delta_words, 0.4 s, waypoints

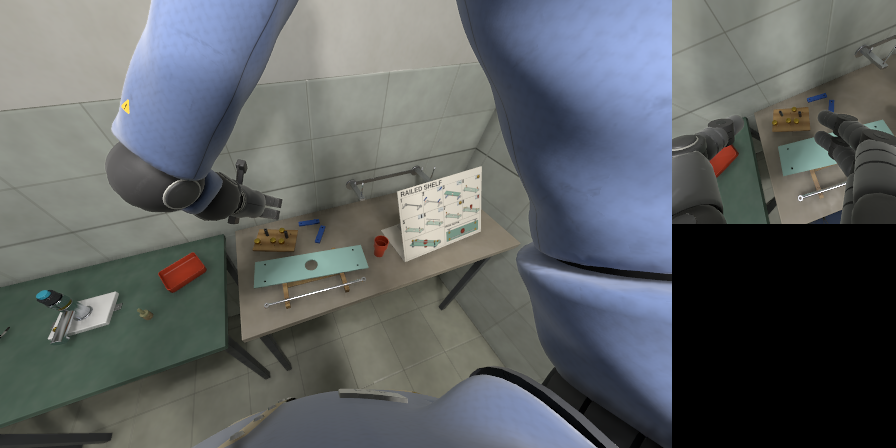R -229 414 457, -13 70 70, 97 24 -5, 97, tips 0 -65 177, 15 54 178, -15 54 178. Base. Camera 793, 0 74 68, 100 0 0

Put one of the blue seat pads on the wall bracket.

R right 30 down 10 away 40 tipnear 1 cw 10 tipleft 14 close 33t500515500i500479483m500479483 B500500500
